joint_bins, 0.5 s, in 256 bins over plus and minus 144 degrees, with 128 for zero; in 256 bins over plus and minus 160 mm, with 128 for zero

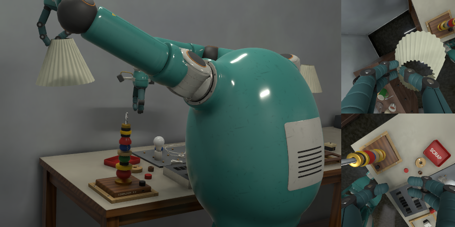R joints 100 25 -65 91 91 -98 122, 414 58 258, 1 0 -100, 81 -58 0, 33, tips 0 -26 130, 12 25 131, -12 25 131. L joints 133 96 -86 97 -74 115 -100, 391 423 502, 13 17 -98, -61 -76 -22, 0, tips 0 8 145, 12 -6 146, -12 -6 146. Torso joints 473. Base. Camera -885 1181 601, 70 -69 -19, -69 -72 7

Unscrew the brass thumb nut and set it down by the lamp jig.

133 120 129 123 129 127 147 67 128 128 128 128 128 128 128 128 128 128 128 128 128 128 128 128 0 128 128 128 128 128 128 128 128 128 128 128 128 128
